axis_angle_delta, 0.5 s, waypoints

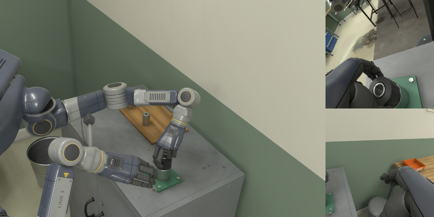R 474 -40 276, 17 50 -85, 98 -2 18, 96, tips 15 -12 123, 21 106 124, 4 106 125, -13 107 122, -28 104 102. L 534 228 102, 0 0 -100, 40 92 0, 56, tips 15 -11 124, 24 -82 125, 6 -82 126, -10 -42 56, -22 -42 51. Base. Camera 630 -848 1079, -9 81 -58, 99 15 6

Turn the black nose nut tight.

right position: 0.0 0.1 0.1; rotation: -0.11 -0.95 0.30 0.1
left position: -0.1 0.0 0.1; rotation: 0.00 0.00 1.00 51.5; gripper: 6.4; thumb: -0.1 0.4 0.0; index: 0.0 -0.3 0.0; middle: 0.0 -0.3 0.0; ring: 0.0 0.2 0.6; little: 0.1 0.3 0.6
base: 0.0 0.0 0.0
